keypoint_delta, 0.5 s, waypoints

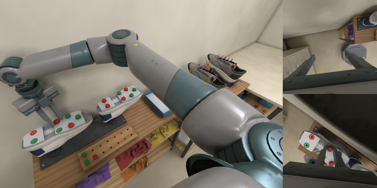R -382 475 325, 0 100 0, 47 0 88, 28. L -647 358 -65, 0 100 0, 83 0 55, 128. Base. Head -33 44. Camera 653, 0 69 72, 100 0 0

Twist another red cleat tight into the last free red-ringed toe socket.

R500500500514501524485501476 L500500500 B500500500
